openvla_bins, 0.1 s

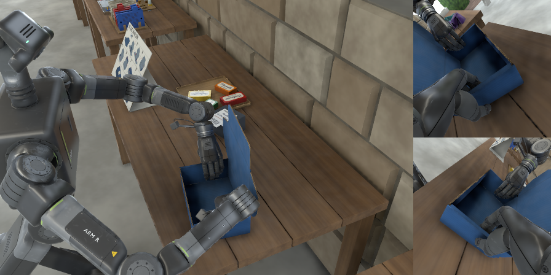R 55 261 1154, 6 79 61, -30 -57 76, 3, tips 15 35 124, 21 54 125, 4 53 125, -12 52 122, -27 51 110. L 1 127 1369, 6 79 61, -20 -59 78, 24, tips 15 -27 125, 20 -66 125, 4 -66 125, -12 -66 121, -27 -69 109. Base. Camera 973, -6 -79 -61

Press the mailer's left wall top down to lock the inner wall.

128 128 128 128 128 128 1 128 128 128 128 128 128 128 128 128 128 128 128 128 128 128 125 117 120 128 128 128 62 128 128 128 128 128 128 128 128 128 128 128 128 128 128 128 128 128 128
